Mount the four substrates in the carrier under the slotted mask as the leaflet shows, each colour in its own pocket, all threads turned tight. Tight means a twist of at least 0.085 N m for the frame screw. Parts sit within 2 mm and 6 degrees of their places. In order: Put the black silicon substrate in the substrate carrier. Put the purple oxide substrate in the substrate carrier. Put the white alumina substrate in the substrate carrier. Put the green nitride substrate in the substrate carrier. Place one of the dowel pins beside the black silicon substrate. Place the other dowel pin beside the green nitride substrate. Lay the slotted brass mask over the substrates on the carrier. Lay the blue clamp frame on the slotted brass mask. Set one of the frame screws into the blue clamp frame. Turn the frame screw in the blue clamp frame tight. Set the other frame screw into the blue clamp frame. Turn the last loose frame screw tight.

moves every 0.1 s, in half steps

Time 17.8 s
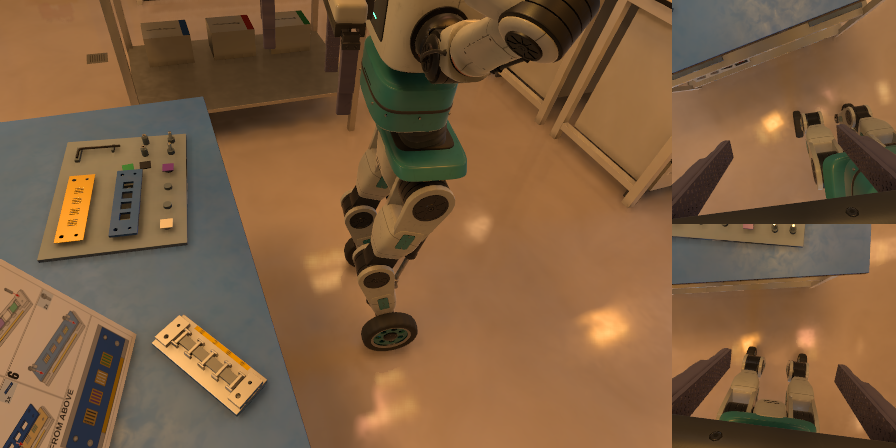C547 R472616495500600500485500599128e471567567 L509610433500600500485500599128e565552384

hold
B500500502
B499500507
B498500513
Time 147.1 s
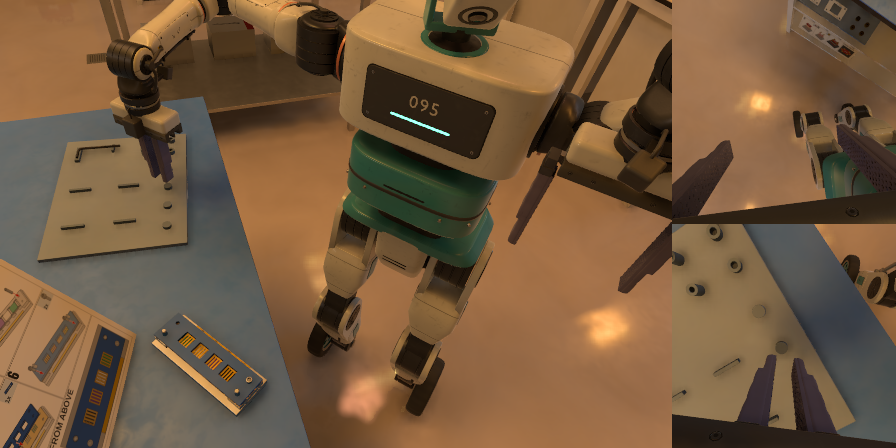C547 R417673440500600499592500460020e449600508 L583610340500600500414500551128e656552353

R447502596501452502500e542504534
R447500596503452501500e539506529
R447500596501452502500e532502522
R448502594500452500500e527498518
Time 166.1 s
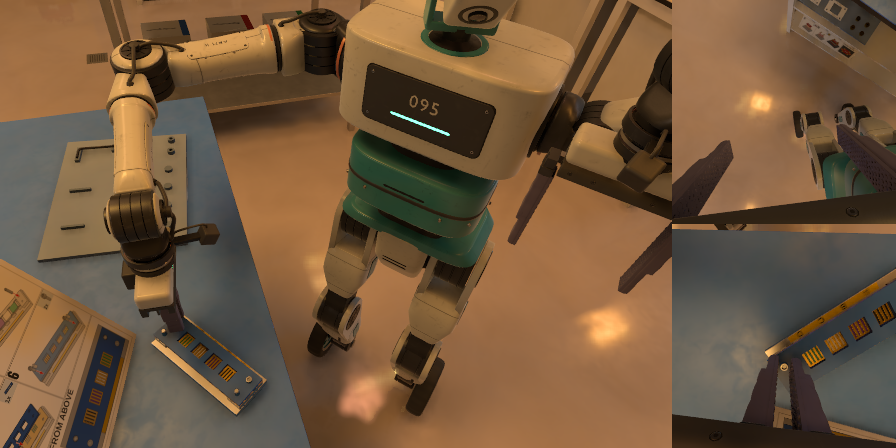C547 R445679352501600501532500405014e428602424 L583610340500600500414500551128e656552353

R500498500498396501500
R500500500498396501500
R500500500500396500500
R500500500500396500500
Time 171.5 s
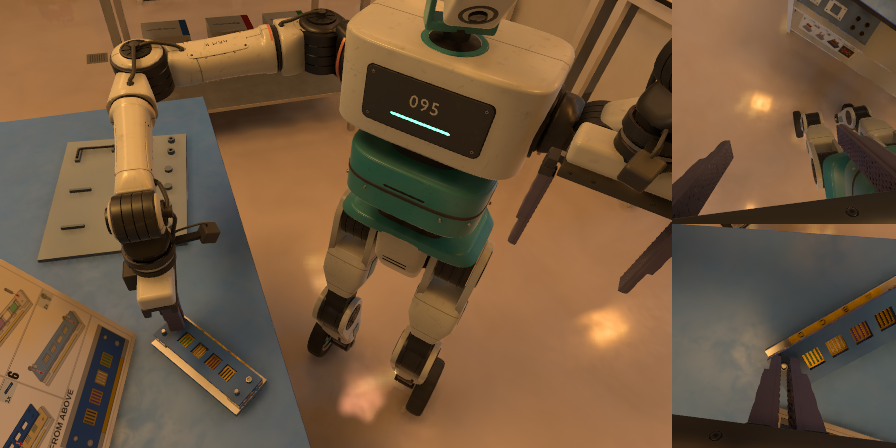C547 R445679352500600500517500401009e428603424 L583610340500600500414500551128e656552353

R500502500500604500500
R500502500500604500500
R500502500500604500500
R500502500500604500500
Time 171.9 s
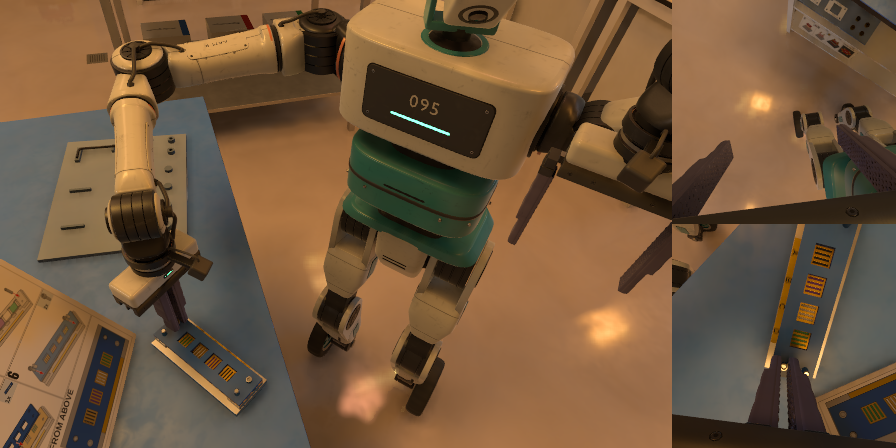C547 R445679352500600500441500419009e428603425 L583610340500600500414500551128e657552353

R500502500500596500510e500498500
R500502500500560500506
hold
hold
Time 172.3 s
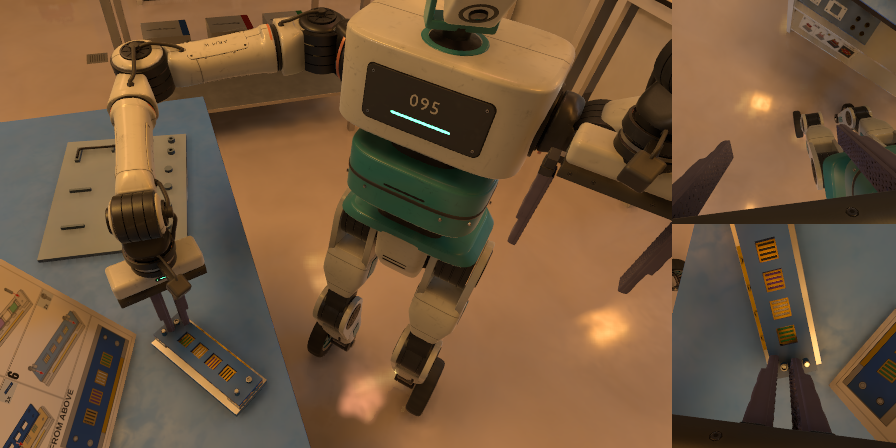C547 R445679352500600500416500446015e428603425 L583610340500600500414500551128e657551353

R500500500500500500500
R500498500
hold
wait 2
R500500500500456500500
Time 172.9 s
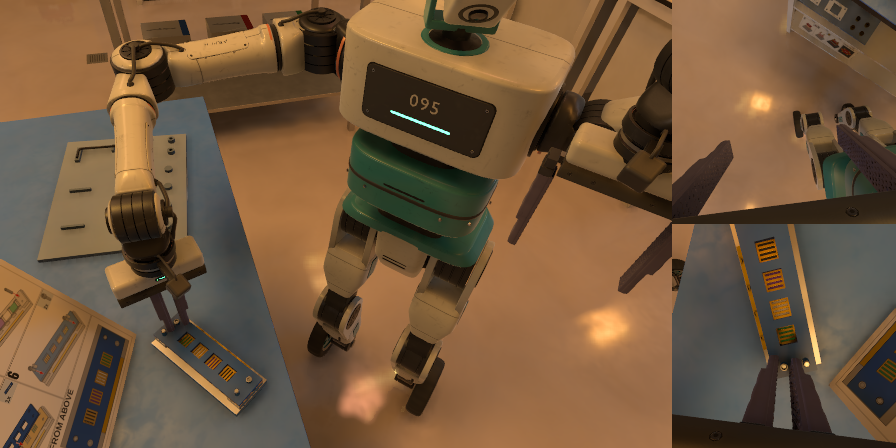C547 R445679352500600500418500442015e428603425 L583610340500600500414500551128e657551353

R500500500500412500500
R500500500500396500500
R500500500500396500500
R500500500500396500500
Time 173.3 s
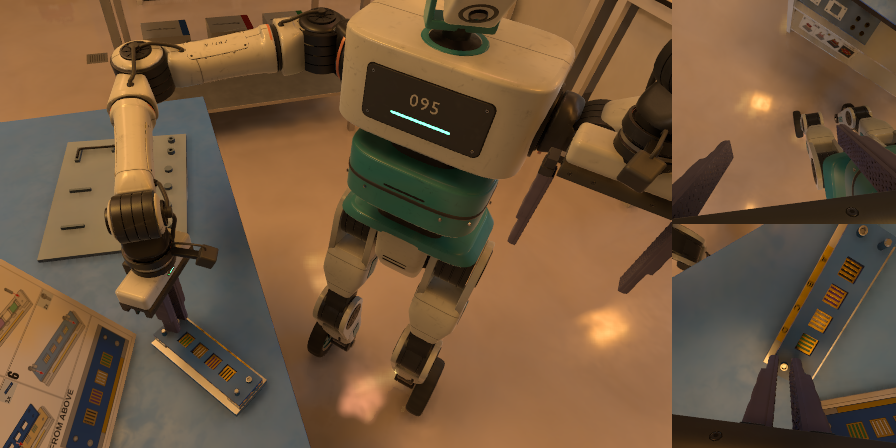C547 R445679352500600500483501401015e428603425 L583610340500600500414500551128e657551353

R500500500500396500500
R500500500500396500500e498492504
R500500500500396500500
R500498500500396500500
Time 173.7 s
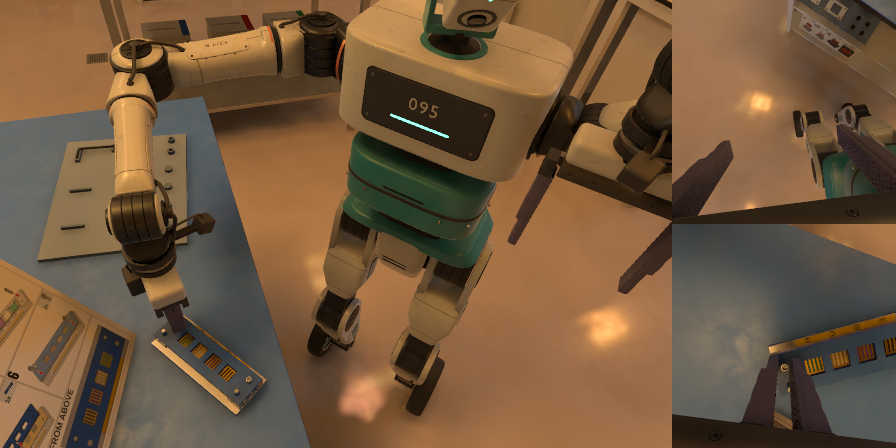C547 R445679352500600501559501419015e428602424 L583610340500600500414500551128e656553353

R500498500499396498500
R500502500499396498500
R500502500500396500500
R500500500500396500500e500492500
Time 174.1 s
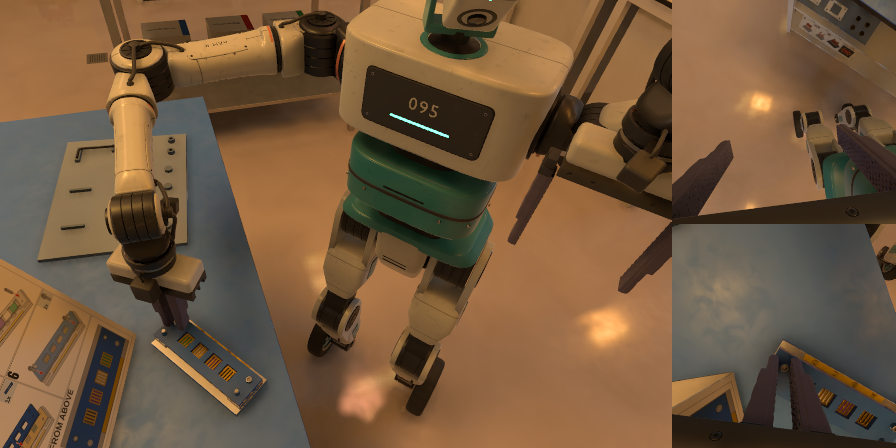C547 R445679352500600501599500486015e428603424 L583610340500600500414500551128e656552353

R500498500500396500500
R499500498498396501500
R500502500500396500500
R500500500500396500500
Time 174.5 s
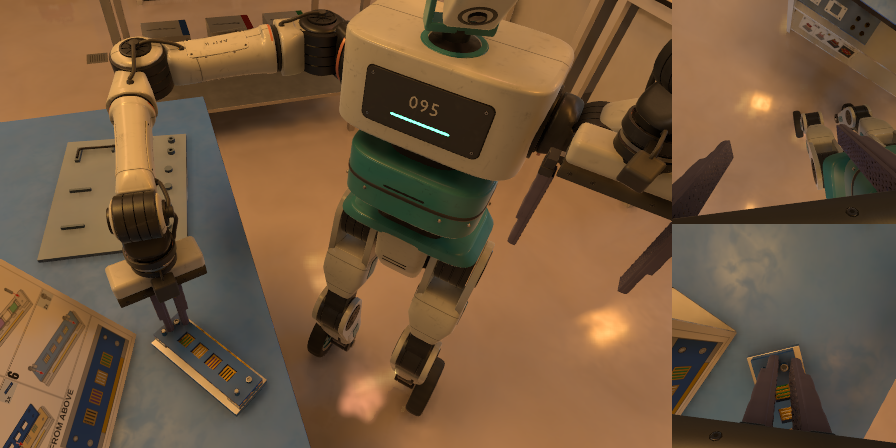C547 R445679352500600500579500561015e428602424 L583610340500600500414500551128e656552353

R500498500500396500500
R500500500500396500500
R500500500500398500500e501494497
R500500500500398500500
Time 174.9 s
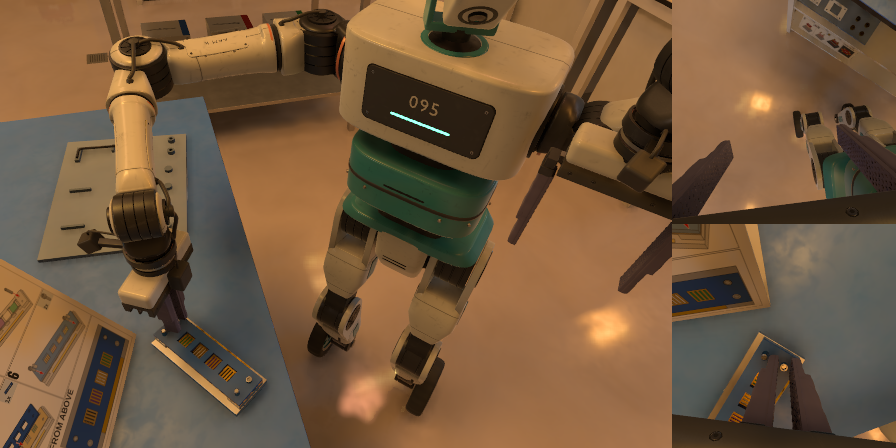C547 R445679352500600500512500599015e428601425 L583610340500600500414500551128e656552353

R500500500500396500500
R500500500500396500500
R500500500500396500500
R500500500500396500500
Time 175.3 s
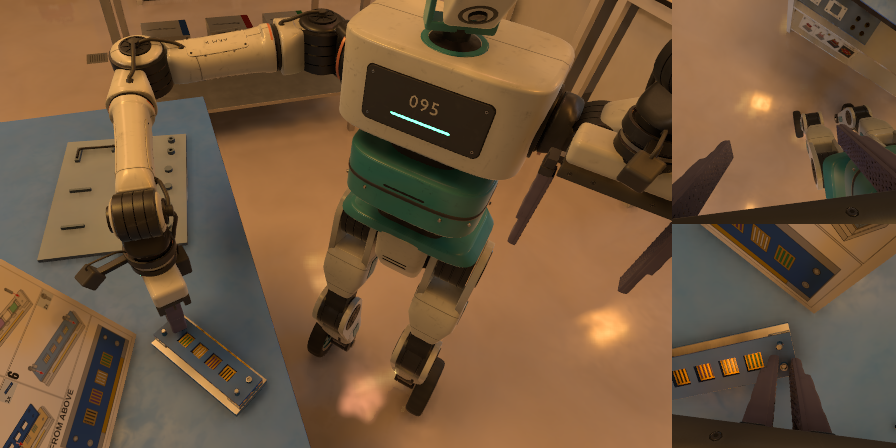C547 R445679352500600500437500578015e428601425 L583610340500600500414500551128e656552353

R500500500501396502500
R498500501501396502500e501494497
R500500500500404500500
R500498500500440500500
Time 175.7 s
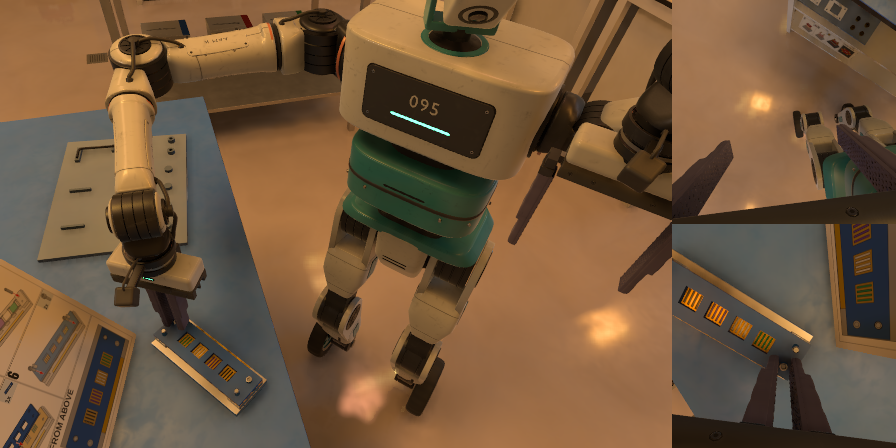C547 R445679352500600500401500516015e428601425 L583610340500600500414500551128e656552353

hold
hold
R500500500500500500485
hold
hold
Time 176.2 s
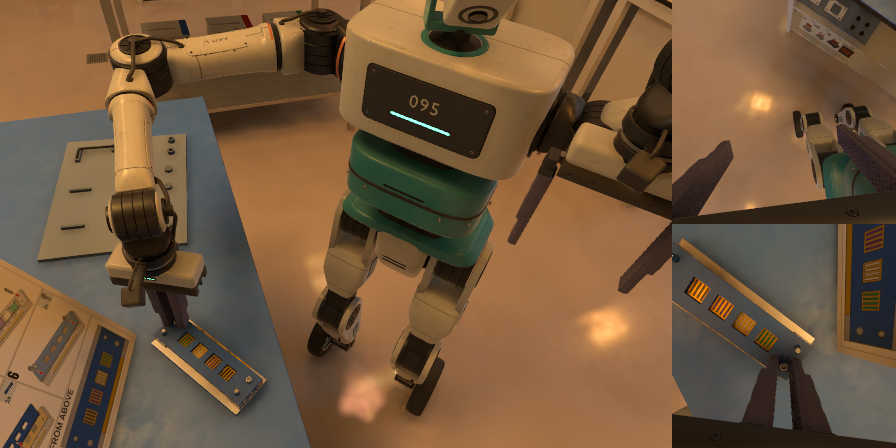C547 R445679352500600500401500512011e428601425 L583610340500600500414500551128e656552353

hold
hold
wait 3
R500500500500544500500
R500500500500588500500
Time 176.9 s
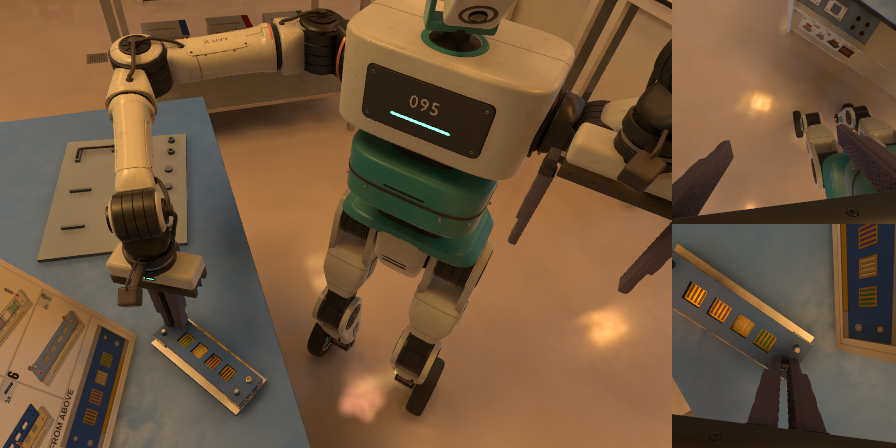C547 R445679352500600500403500526009e428601425 L583610340500600500414500551128e656552353

R500500500500602500500
R499502498500604500500e500496500
R499502498500604500500
R500502500500604500500
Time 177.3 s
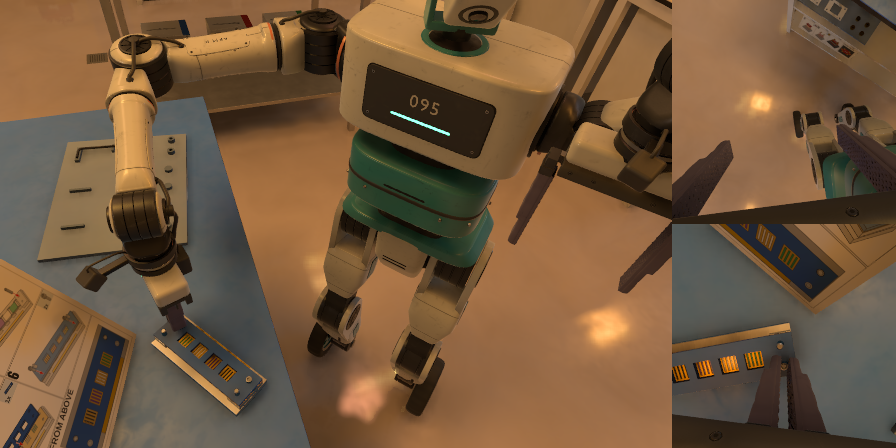C547 R445679352500600500451500587009e428601424 L583610340500600500414500551128e656552353

R498502501500604500500
R498502501500604500500
R498502501500604500500
R498502501500604500500
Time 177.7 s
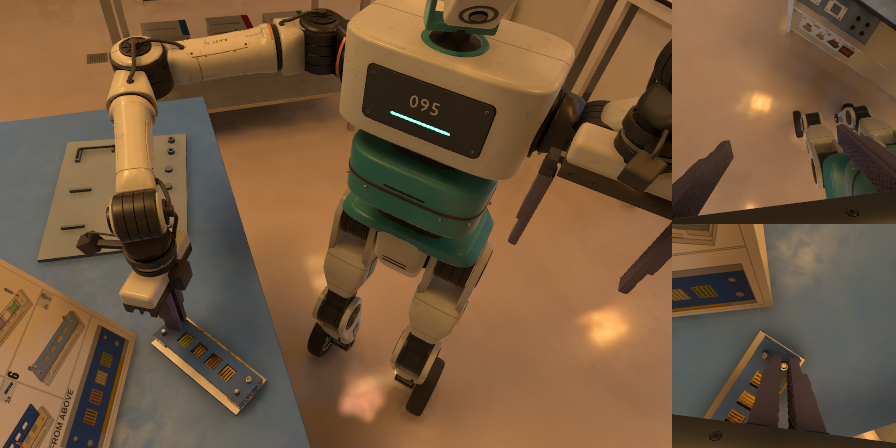C547 R445679352500600500528500596009e428602424 L583610340500600500414500551128e657552353

R498502501500604500500e501496497
R498502501500604500500
R498502501500604500500
R498502501500604500500
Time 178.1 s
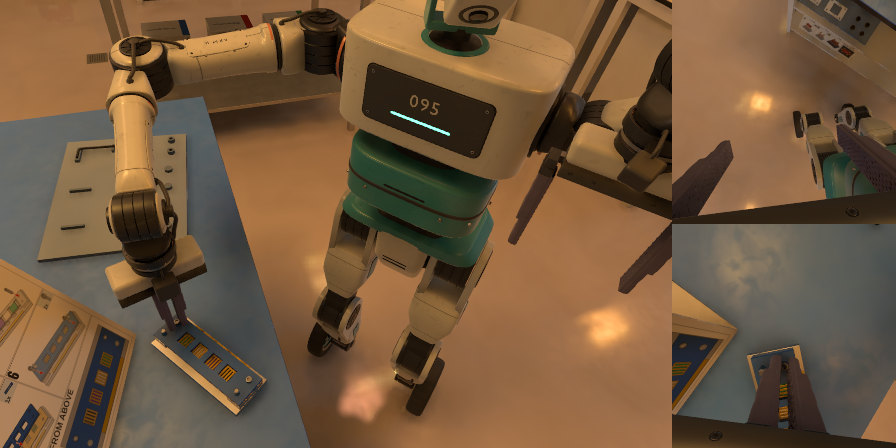C547 R445679352500600500588500547009e428601424 L583610340500600500414500551128e657552353

R498502501500604500500
R498502501500604500500
R498502501500604500500
R500502500500604500500e501496497
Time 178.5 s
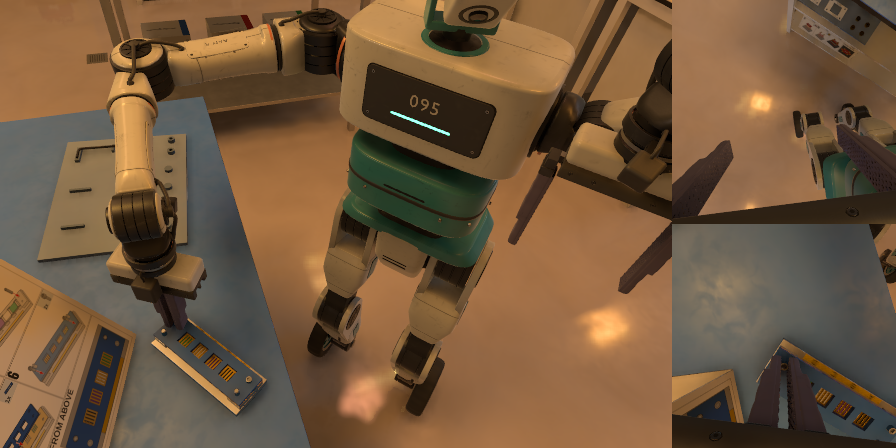C547 R445679352500600500595500470009e428602425 L583610340500600500414500551128e657552353

R500502500500604500500
R500502500500604500500
R500502500500604500500
R500502500500604500500
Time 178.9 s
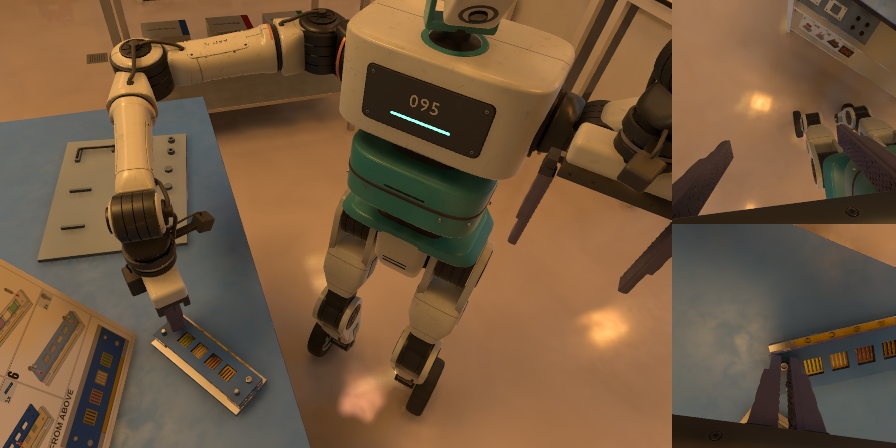C547 R445679352500600500545500411009e428602424 L583610340500600500414500551128e657552353

R500502500500604500500
R500502500499604498500
R500502500499604498500e500500500
R500502500500604500500
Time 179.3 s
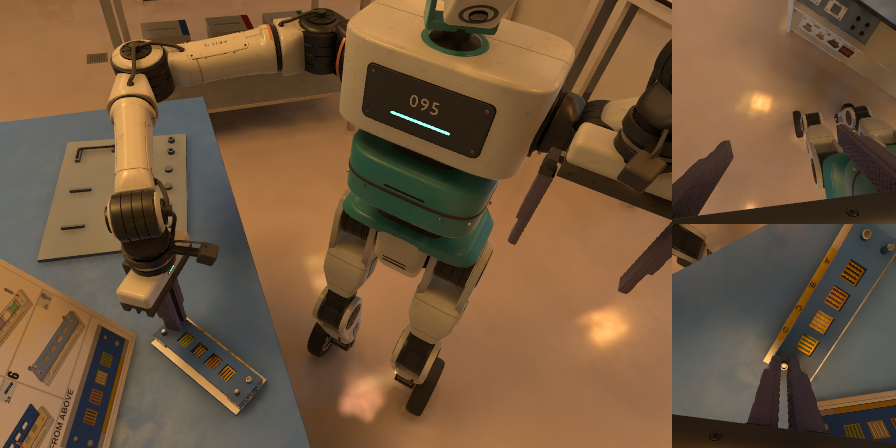C547 R445679352500600500467500406009e428603425 L583610340500600500414500551128e657551353

R500502500500604500500
R500502500500596500510
R500502500500560500506
hold
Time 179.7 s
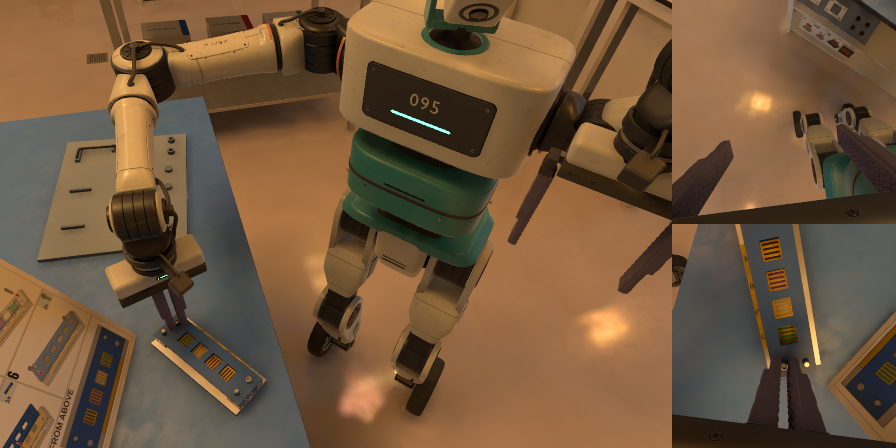C547 R445679352500600499416500445010e428604425 L583610340500600500414500551128e657551353

hold
hold
hold
hold
hold
